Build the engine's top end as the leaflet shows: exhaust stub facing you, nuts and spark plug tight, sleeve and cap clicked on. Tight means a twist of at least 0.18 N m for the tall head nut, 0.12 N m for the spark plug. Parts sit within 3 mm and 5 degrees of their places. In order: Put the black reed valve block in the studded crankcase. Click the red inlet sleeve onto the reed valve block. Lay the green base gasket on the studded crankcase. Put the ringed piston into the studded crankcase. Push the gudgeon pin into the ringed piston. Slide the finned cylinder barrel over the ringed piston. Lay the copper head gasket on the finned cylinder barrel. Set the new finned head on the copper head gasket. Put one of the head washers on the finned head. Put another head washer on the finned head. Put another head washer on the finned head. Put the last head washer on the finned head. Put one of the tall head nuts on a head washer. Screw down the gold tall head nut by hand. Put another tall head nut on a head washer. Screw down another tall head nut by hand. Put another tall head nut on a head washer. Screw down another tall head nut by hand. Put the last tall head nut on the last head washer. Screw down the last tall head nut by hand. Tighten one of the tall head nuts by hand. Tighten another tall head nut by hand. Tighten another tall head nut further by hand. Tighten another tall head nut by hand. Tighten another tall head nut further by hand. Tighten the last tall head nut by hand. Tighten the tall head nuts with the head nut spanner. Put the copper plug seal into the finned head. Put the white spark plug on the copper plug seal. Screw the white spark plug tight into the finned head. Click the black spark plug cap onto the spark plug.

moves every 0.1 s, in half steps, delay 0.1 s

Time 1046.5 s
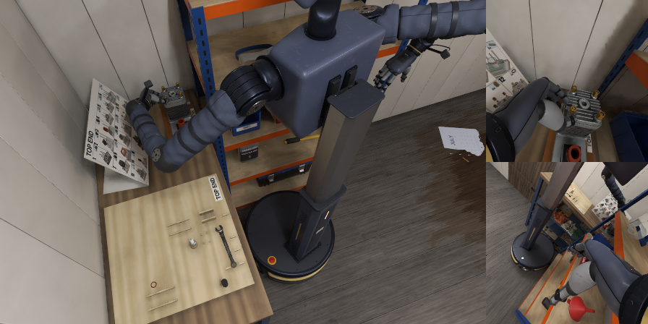C556 R647723491500600500412500452096t515488623i521606624m504606625r487607622l472604602e669623449 L407737495555568550567500426017t515476624i515431625m506457574r490460565l479461559e438694386

Ll500500501
hold
hold
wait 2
L506502499508490492500
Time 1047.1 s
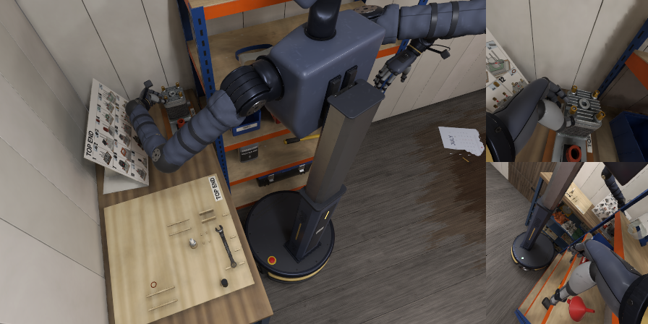C556 R647723491500600500412500452096t515488623i521606624m504606625r487607622l472604602e669623449 L407737495554568550568500426017t515476624i515431625m506457574r490460566l479461560e438694386

L512504497517480486500
L511506495521478483500
L507504496521476483500
L508504498521476483500
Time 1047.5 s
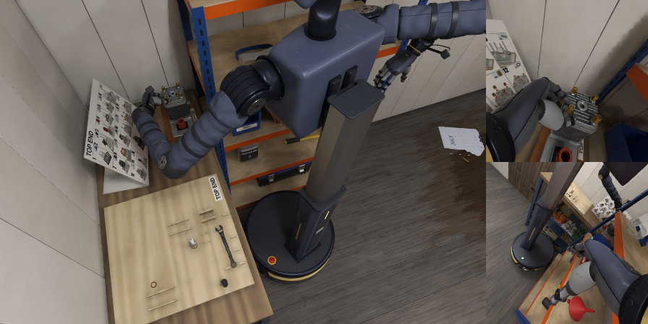C556 R647723491500600500412500452096t515488623i521606624m504606625r487607622l472604602e669623449 L408737495553555564577501436017t515476624i515431625m506457574r490460566l479461560e443698383

L508506498521476483500
L508506498521476485500
L510504498524476486500
L509504496524476488500
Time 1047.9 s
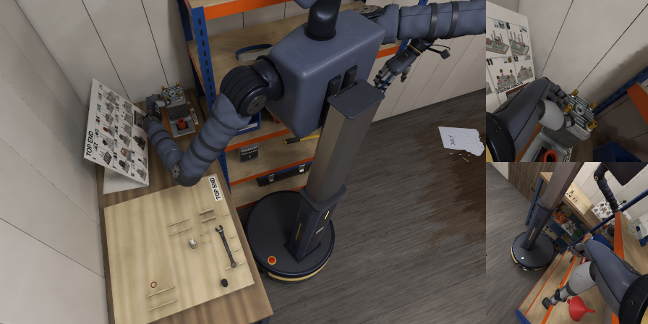C556 R647723491500600500412500452096t515488623i521606624m504606625r487607622l472604602e669623449 L410738496546540579586500449017t515476624i515431625m506457574r490460566l479461560e452705380

L507506496522478491500
L506504499513486495500
L502502501505494497500
hold
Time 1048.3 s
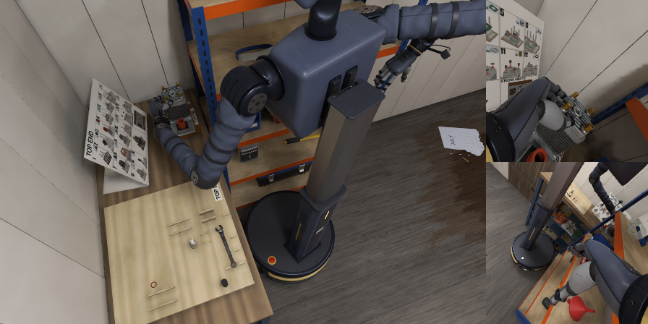C556 R647723491500600500412500452096t515488623i521606624m504606625r487607622l472604602e669623449 L411738495535525590593501463017t515476624i515431625m506457574r490460566l479461560e465714382

hold
hold
hold
hold
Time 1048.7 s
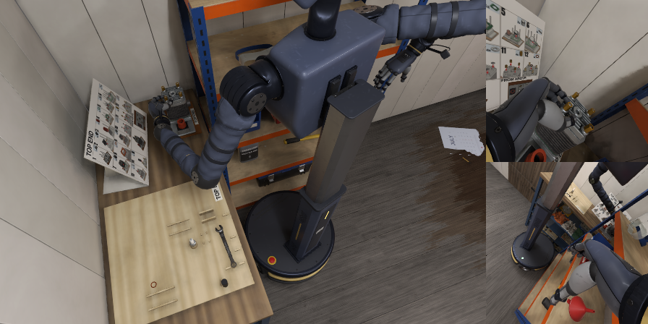C556 R647723491500600500412500452096t515488623i521606624m504606625r487607622l472604602e669623449 L411738495535524590593500464017t515476624i515431625m506457574r490460566l479461560e466714382

hold
hold
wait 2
L495498497
L493498497498500500500
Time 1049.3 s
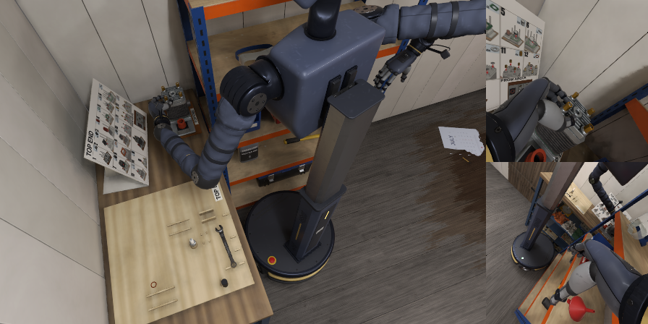C556 R647723491500600500412500452096t515488623i521606624m504606625r487607622l472604602e669623449 L411738495535524590593500463017t515476624i515431625m506457574r490460566l479461560e466714382

hold
hold
hold
hold
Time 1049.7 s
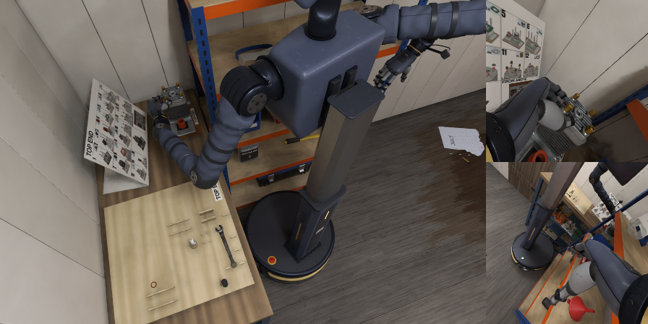C556 R647723491500600500412500452096t515488623i521606624m504606625r487607622l472604602e669623449 L410738495535525590593500463017t515476624i515431625m506457574r490460566l479461560e465713382

hold
L500502500
L500502498501500498500
hold
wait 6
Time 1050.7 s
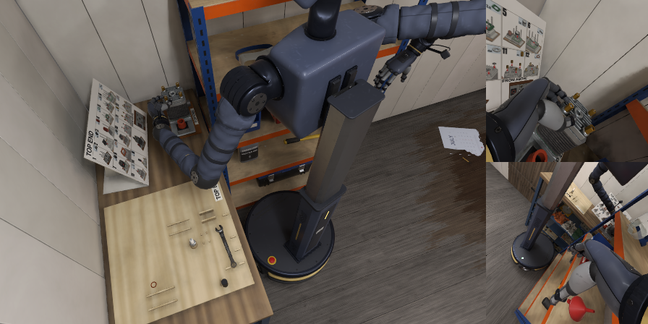C556 R647723491500600500412500452096t515488623i521606624m504606625r487607622l472604602e669623449 L410738495536524590593500463017t515476624i515431625m506457574r490460566l479461560e465714382

hold
Lt500496500i499505500
hold
Lt500496500i500506500
Lt500496500i501506500
Li501506500
Lt500496500i501506500
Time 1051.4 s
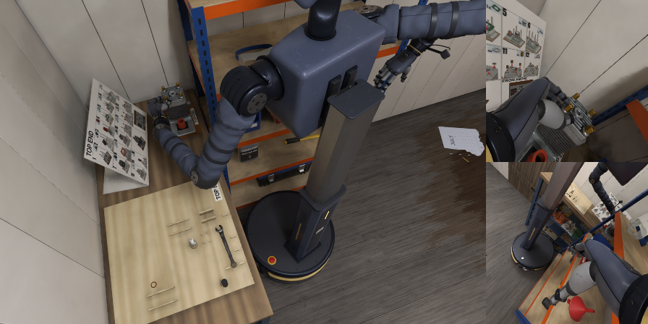C556 R647723491500600500412500452096t515488623i521606624m504606625r487607622l472604602e669623449 L410738495536524590593500463009t515471624i515437626m506457574r490460566l479461560e465714382

Lt500496500i500501499
Lt500496500
Lt500496500
Lt500496500
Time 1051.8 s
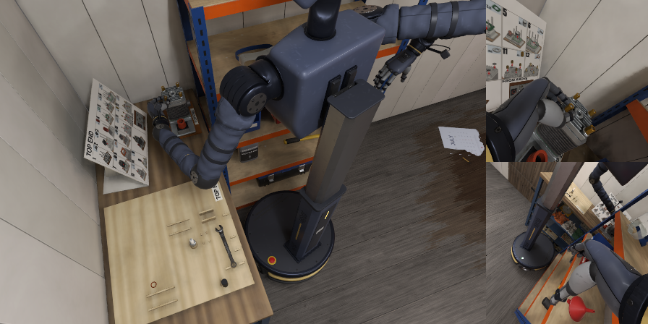C556 R647723491500600500412500452096t515488623i521606624m504606625r487607622l472604602e669623449 L410738495536524590593500463003t515466624i516440625m506457575r490460566l479461560e465714382

L500500500t500498500i500499500
Lt501496499i501505499m500500499r500500499l500500499
Lt501490497i502511497m500500497r500500497l501500497
Lt501486495i502515495
Lm500500497r500500497l501499497
Lt501485495i502514495m500500497r500500497
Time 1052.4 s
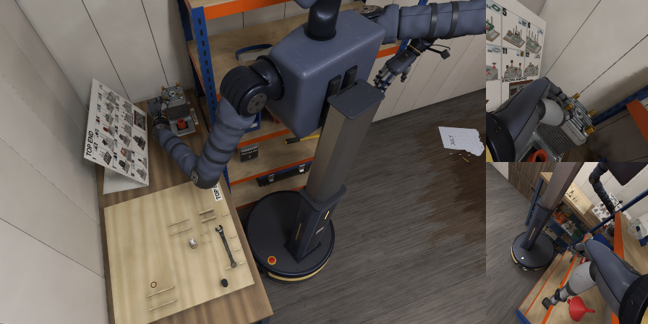C556 R647723491500600500412500452096t515488623i521606624m504606625r487607622l472604602e669623449 L410738495536524590593500463000t515464624i516441625m506456572r490460564l479461557e465714382

Lm500500497r500500497l500500498
Lm500500497r500500497l500500498
Lm500500497l500500498
Lm500500497r500499497l500499498
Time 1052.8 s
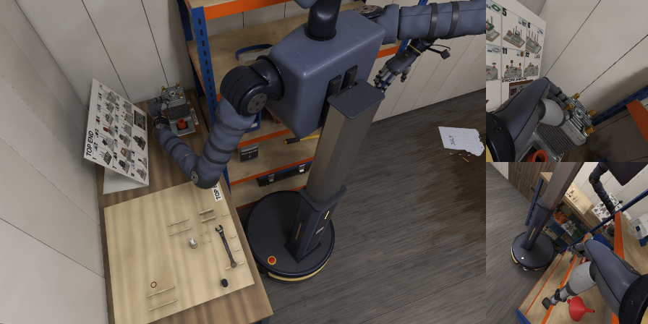C556 R647723491500600500412500452096t515488623i521606624m504606625r487607622l472604602e669623449 L410738495536524590593500463000t515464624i516441625m506456569r490460560l479460554e465714382

hold
L498500500500508500500t503479492i504520492m500500497l500499498
L497502503500522500500t503478491i504522491r500499498
L495500503500524500500t502478490m500499498l500499499
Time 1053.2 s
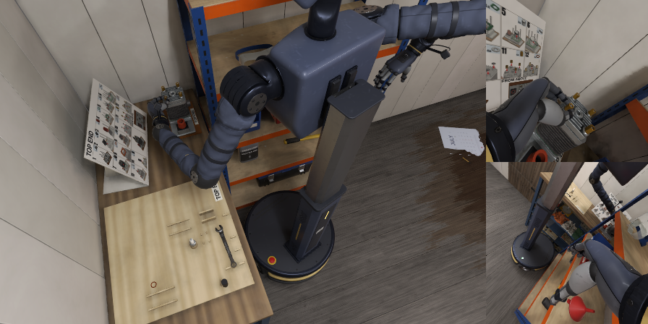C556 R647723491500600500412500452096t515488623i521606624m504606625r487607622l472604602e669623449 L410738495538524590592500461000t515463624i517441625m506456565r490459558l478459552e465714383

L499498502500514500500i501520491m500499498r499499499
hold
L502498500t502478491i502518492r500499500
hold
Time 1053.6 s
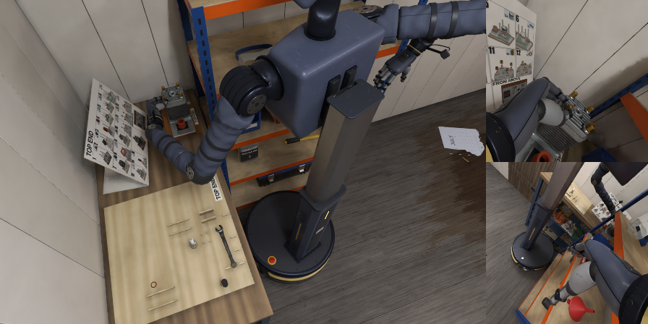C556 R647723491500600500412500452096t515488623i521606624m504606625r487607622l472604602e669623449 L409738495547524585587500451000t515462623i516445624m506455563r490458556l478458551e461713386

hold
L499498502500516500500i497520491
L497496505500530502500
L499498504500522502500
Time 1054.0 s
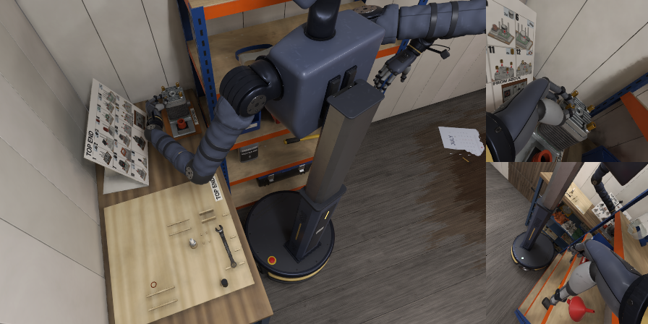C556 R647723491500600500412500452096t515488623i521606624m504606625r487607622l472604602e669623449 L409738495551524583585499448000t516461624i522444625m506455562r490457556l477458551e460712387

hold
L501504504500502500500
Li503519491
L509504510i504520490
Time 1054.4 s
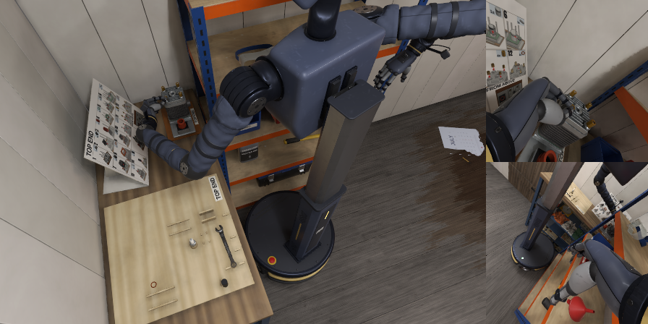C556 R647723491500600500412500452096t515488623i521606624m504606625r487607622l472604602e669623449 L408738494559524578580500440000t516458623i516446624m507455563r490457556l477458551e456710390

R503502503 Li503519491
L503500503t502483493i502517492
Lt502483493i503516493m500500501
Lt502485494i503513494
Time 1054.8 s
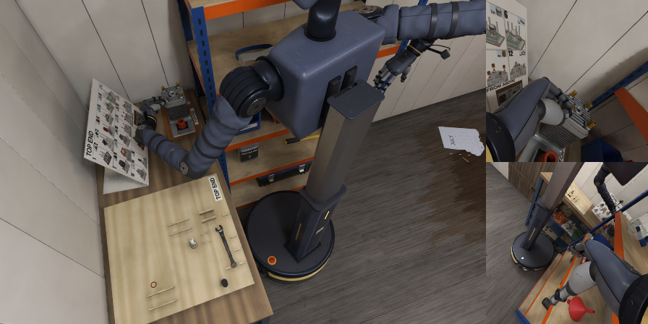C556 R647723491500600500412500452096t515488623i521606624m504606625r487607622l472604602e669623449 L408738494559524578580500440000t516460623i516446624m506455562r490457556l477458551e456710390

Lt501491497i499506497m500500502r499500501l501501501
Lt500497499i495501499m500501503r500501503l501501502
Lm500501504r500501504l501501503
Lm500501504r500501503l501501503
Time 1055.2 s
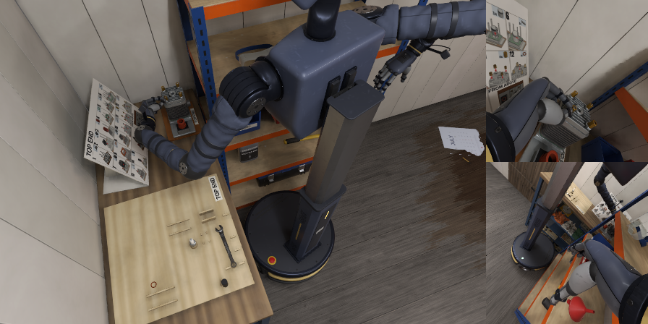C556 R647723491500600500412500452096t515488623i521606624m504606625r487607622l472604602e669623449 L407738493559524577580500440000t513458622i517448623m507455565r490457557l478459552e456710390

Lr500501502
hold
Lt503504501i500495501m500500502r500500502l500500502
Lt503513502i499487502m500499503r500502503
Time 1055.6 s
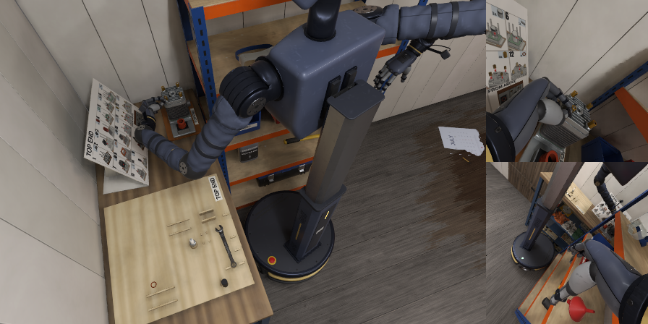C556 R647723491500600500412500452096t515488623i521606624m504606625r487607622l472604602e669623449 L407737493559524577580500440000t513458622i517448623m507456569r490459561l479460555e456710390

L509502510t502517502i498484502m500499504r500502504
Lt501515501i498485502m500500502r500501503l500500502
L500500500t500508500i499494500m500500502
Lt500502500r500499501
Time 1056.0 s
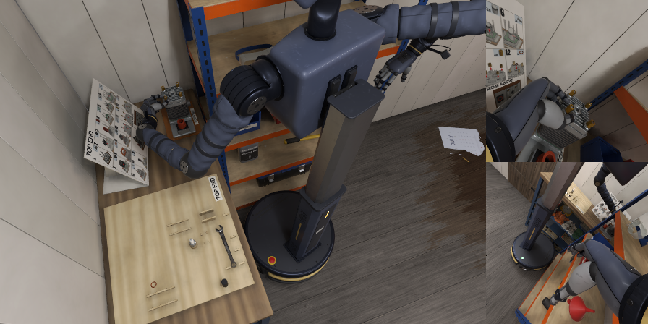C556 R647723491500600500412500453096t515488623i521606624m504606625r487607622l472604602e669623448 L409738495559524577579500439012t515472624i516434625m507456572r490461564l478460557e456710390

R498498499 L497500495m500500501l500500501
Lt500499500m500501501
hold
Ll501501501
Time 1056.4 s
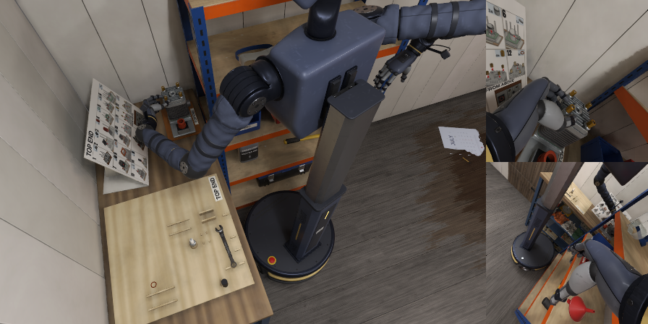C556 R647723491500600500412500453096t515488623i521606624m504606625r487607622l472604602e669623449 L408738494559524577580500439018t515476624i515430625m507456574r490460566l478460559e456710390

hold
L500500500
hold
hold
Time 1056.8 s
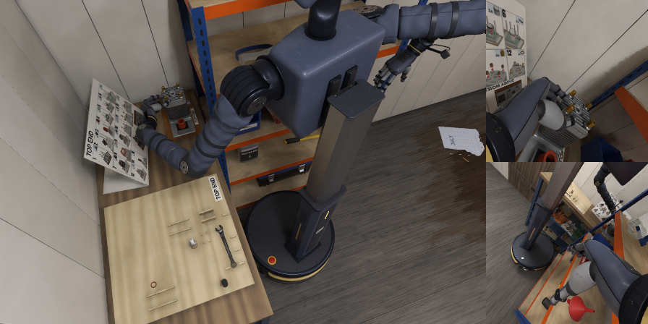C556 R647723492500600500412500452096t515488623i521606624m504606625r487607622l472604602e669623449 L408738494559524577580500439017t515476624i515430625m507457574r490460566l479461560e456710390

R502500500 L505480505496500501500
L508462508491498504500
L508466506482496510500
R500500498 L505482503473494515500
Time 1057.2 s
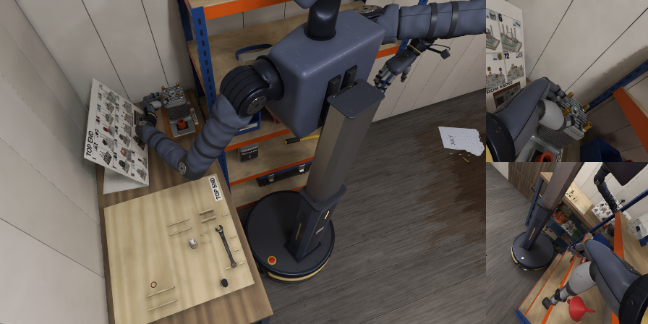C556 R647723492500600500412500452096t515488623i521606624m504606625r487607622l472604602e669623449 L409734495558527577580499440017t515476624i515430625m507457574r490460566l479461560e454709387

L502490501469492517500
L502492501469492517500
L505492503469494517500
L505492503469494517500
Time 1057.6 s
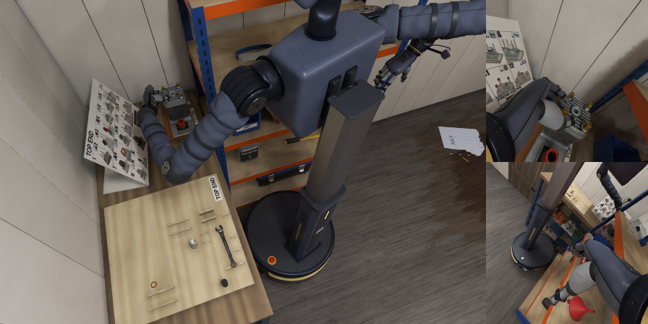C556 R647723491500600500412500452096t515488623i521606624m504606625r487607622l472604602e669623449 L410732496550550571583496445017t515476624i515430625m507457574r490460566l479461560e444697378

L503490503467492518500
L503492503467490518500
L501492504467490518500
L501494504467492518500
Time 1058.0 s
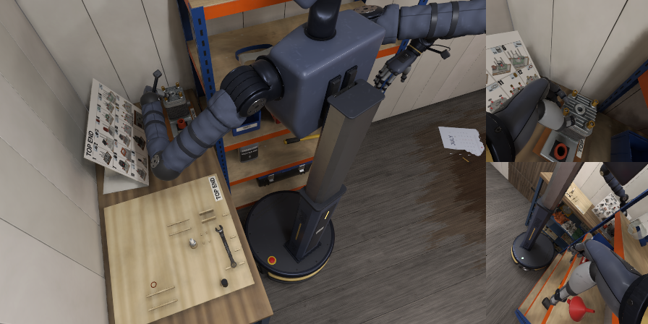C556 R647723491500600500412500452096t515488623i521606624m504606625r487607622l472604602e669623449 L411731496538572558587494451017t515476624i515430625m507457574r490460566l479461560e439693379

L501494506467492518500
L503494505467492518500
L503494505467492518500
L506494507469492517500
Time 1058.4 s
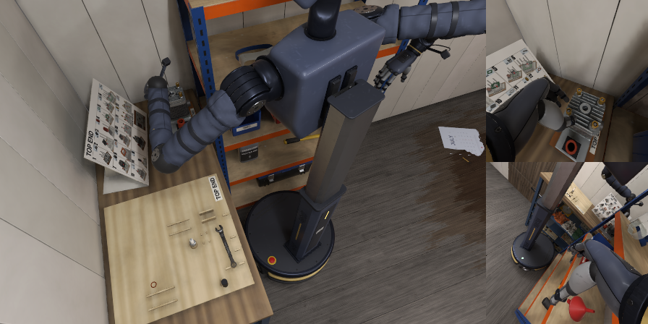C556 R647723491500600500412500452096t515488623i521606624m504606625r487607622l472604602e669623448 L410730496524588541590494458017t515476624i515430625m507457574r490460566l479461560e438694387

L506494507469492517500
L506496507467494518500
L504498507467494516500
L503498505471494515500
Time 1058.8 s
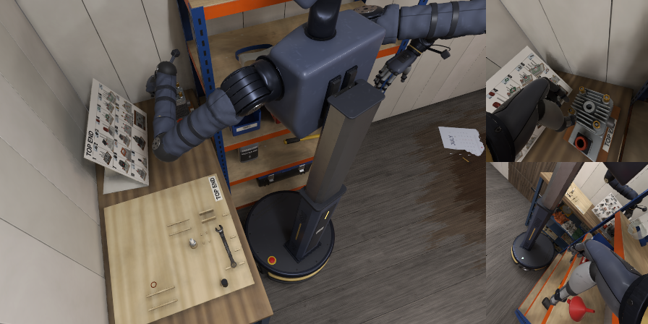C556 R647723491500600500412500452096t515488623i521606624m504606625r487607622l472604602e669623448 L411730497511598520593497464017t515476624i515430625m507457574r490460566l479461560e437694398

L503496503476494514500
L503498503482496510500
L502498501491498504500
hold
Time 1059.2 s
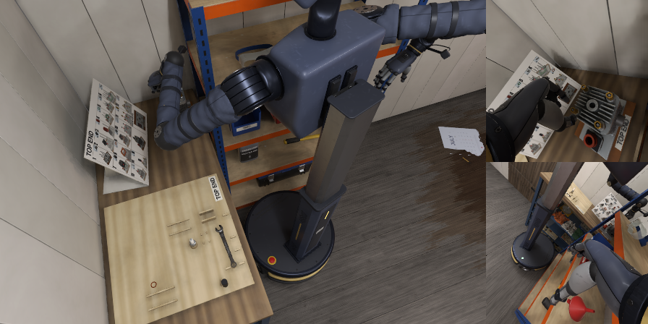C556 R647723491500600500412500452096t515488623i521606624m504606625r487607622l472604602e669623448 L411729497501600501595500468017t515476624i515430625m507457574r490460566l479461560e436694408

hold
L500500500500500500500
hold
hold
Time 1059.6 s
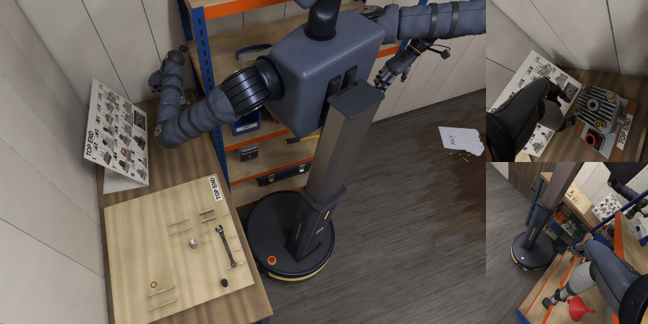C556 R647723491500600500412500452096t515488623i521606624m504606625r487607622l472604602e669623448 L411729497500600500595500469017t515476624i515430625m507457574r490460566l479461560e436694409

Lt500501500i500498501
Lt500508501i499490502
Lt500521502i500477502
L498500499t500530499i500470498
Lt500527497i501477496
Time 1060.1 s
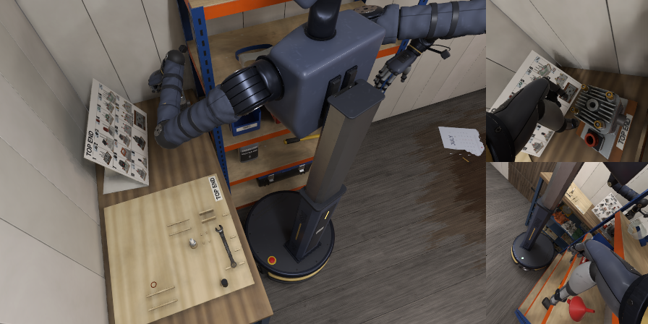C556 R647723491500600500412500452096t515488623i521606624m504606625r487607622l472604602e669623449 L411729497500600500595500469041t515491626i514412628m507457574r490460566l479461560e436694409

hold
Li500494498
hold
Li500497499
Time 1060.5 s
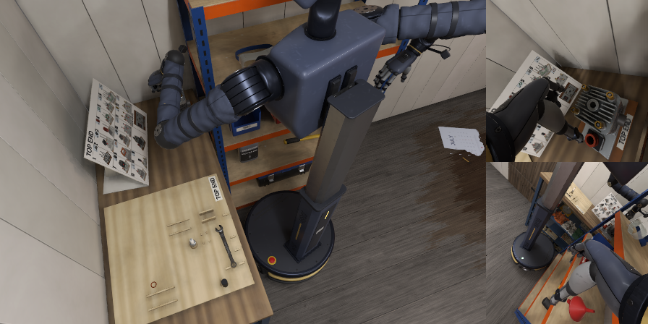C556 R647723491500600500412500452096t515488623i521606624m504606625r487607622l472604602e669623449 L411729497500600500595500469070t515512623i515397625m507457574r490460566l479461560e436694409

hold
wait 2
Lt500487501i500508501
Lt500484501i500512502
Lt500486498i500512501
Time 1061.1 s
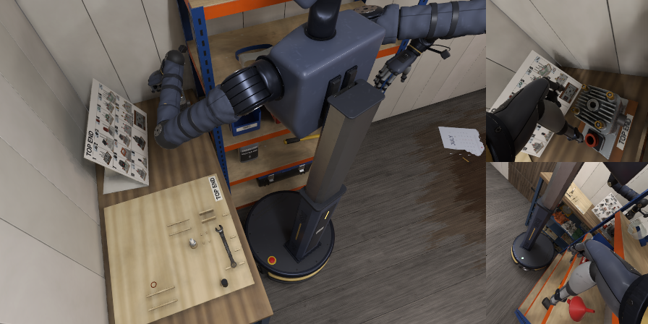C556 R647723491500600500412500452096t515488623i521606624m504606625r487607622l472604602e669623449 L411729497500600500595500469067t515509624i515398625m507457574r490460566l479461560e436694409

L502500501t500490493
Lt501488484i500502497
L500500500t501490485i500506489
Lt501489490i501510483
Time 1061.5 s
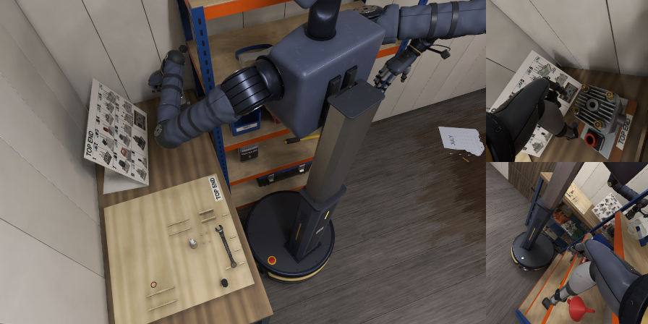C556 R647723491500600500412500452096t515488623i521606624m504606625r487607622l472604602e669623449 L411729497500600500595500469041t516489617i515411626m507457574r490460566l479461560e437694409

Lt501489496i501510484
Lt500494499i501509492
Lt500495500i501510498
Lt500497499i500502499
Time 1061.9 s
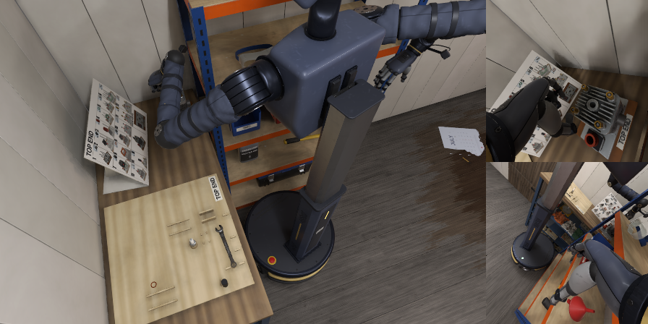C556 R647723491500600500412500452096t515488623i521606624m504606625r487607622l472604602e669623448 L411729497500600500595500469021t517476606i516424608m507457574r490460566l479461560e436694409

Lt502486495i502510495m500500498r500500498l500500498
Lt500502500i500503500m499500500r500500501l500500499
Lt500503501i500502501r500500501
Lt501491497i502512496m500500499r500500499l500500499
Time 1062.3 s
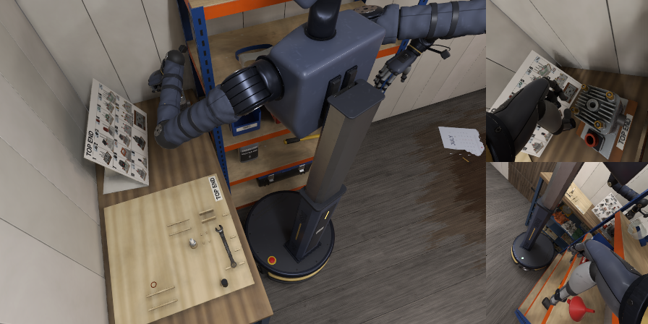C556 R647723491500600500412500452096t515488623i521606624m504606625r487607622l472604602e669623448 L411729497500600500595500469008t518468604i518434605m506457573r490460565l479461559e436694409

Lt500501501i500500501m500500501r499500500l500500501
Lm500500501r500500501
Lr500500501
L498506499500502500500
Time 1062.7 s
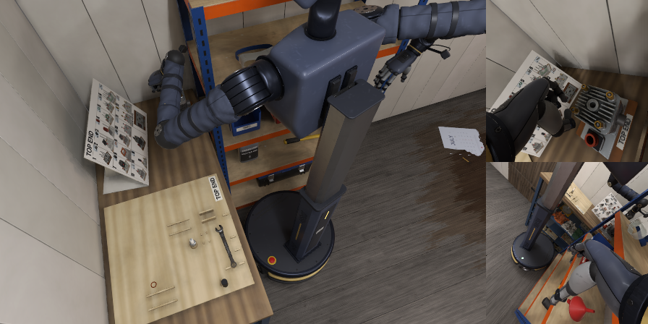C556 R647723491500600500412500452096t515488623i521606624m504606625r487607622l472604602e669623449 L411729497500600500595500469010t517471606i518435607m506457574r490460566l479461559e436694409

L497518497500508500500
L497526495500512500500
L495528495500512500500
L495528497500508502500
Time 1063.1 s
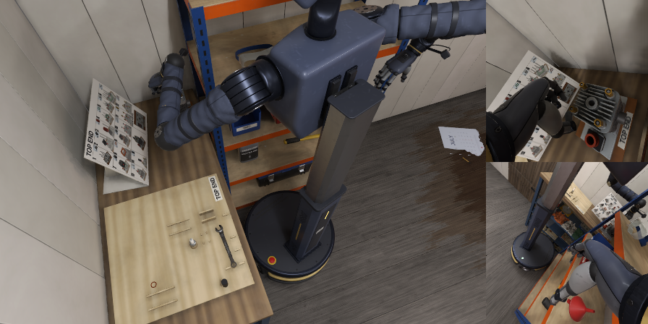C556 R647723491500600500412500452096t515488623i521606624m504606625r487607622l472604602e669623449 L411732496500600500593500464014t517473607i517433608m506457574r490460566l479461560e437694407

L500530498500504502500
L500530500500502500500
L500526500
L500518500
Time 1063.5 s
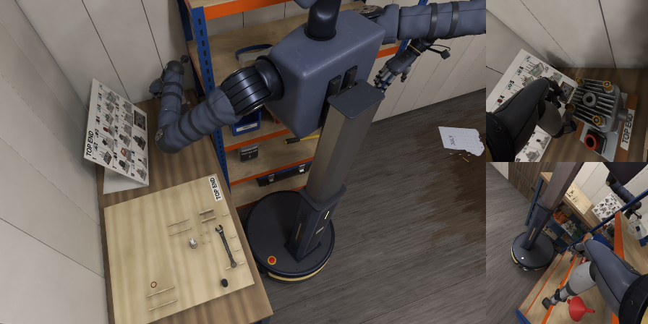C556 R647723491500600500412500452096t515488623i521606624m504606625r487607622l472604602e669623448 L410739496500600500592500460014t517473607i517433608m506457574r490460566l479461560e438695405

L500510498
L500502498
R500500500
hold
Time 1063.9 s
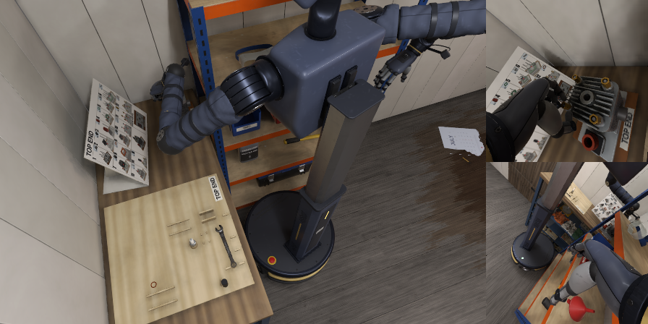C556 R647723491500600500412500452096t515488623i521606624m504606625r487607622l472604602e669623448 L410741496500600500592500460014t517473607i517433608m506457574r490460566l479461560e438696405

hold
hold
L500500502
L498498500
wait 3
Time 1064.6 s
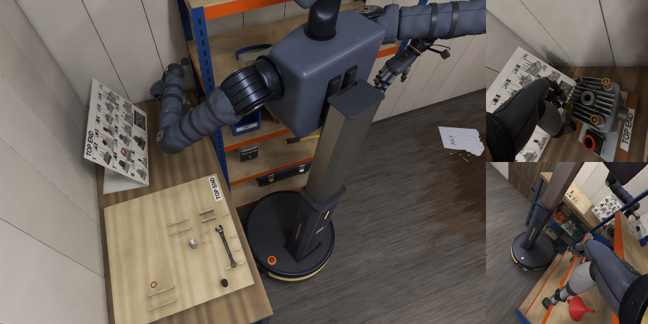C556 R647723491500600500412500452096t515488623i521606624m504606625r487607622l472604602e669623449 L410741496500600500592500460014t517473607i517433608m506457574r490460566l479461560e438696405

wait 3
Lt500495500i500505500
hold
Li500505500
Li501505500
Lt500499500i500505500
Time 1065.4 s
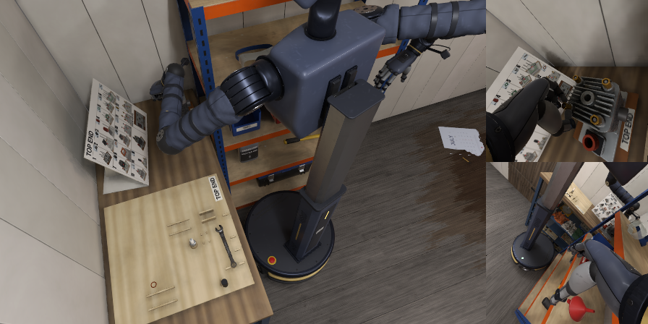C556 R647723491500600500412500452096t515488623i521606624m504606625r487607622l472604602e669623449 L410741496500600500592500460007t517469607i518437608m506457574r490460566l479461560e438696405

Lt500498500i500505500
Lt500497500i500505500
Lt500496499i500500499
Lt501495497i501507496m500500499r500500499
Lt502482489i504519487m500500497r500500497l500499498
Lt505472479i507527477l501500497
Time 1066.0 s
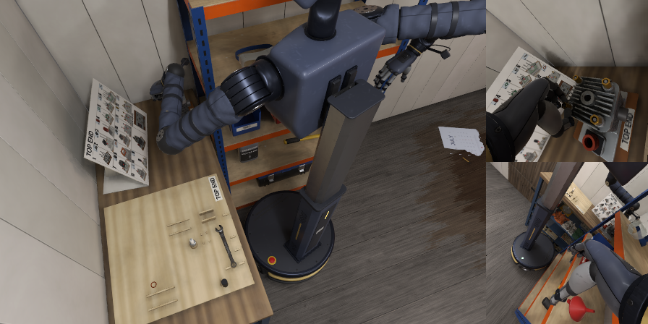C556 R647723491500600500412500452096t515488623i521606624m504606625r487607622l472604602e669623449 L410741496500600500592500460001t517466606i518442608m506457574r490460566l479461560e438696405

Lt505469475i508529473m500500497r500500497l501499497
Lt505468474i508530472m500500497r500500497l501499498
Lm500500497r500500497l501500498
R500500500 Lm500500497r500500497l500500498
